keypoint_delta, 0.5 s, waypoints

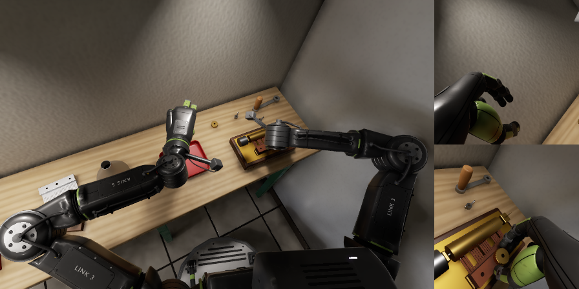R 275 709 411, 0 100 2, 67 -1 74, 30, tips 15 24 125, 24 69 126, 7 69 125, -10 40 66, -21 39 59. L -25 583 407, 1 76 65, -8 65 -76, 33, tips 15 -23 125, 23 -70 125, 6 -71 125, -10 -40 66, -22 -39 60. Base. Camera 799, 9 87 48, 99 -10 0

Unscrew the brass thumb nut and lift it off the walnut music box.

R500503501478498534520500463t500500500i500500500m500500500r500500499l500499501 L499500500t500500500i500500500m500500500l500500500 B500500500
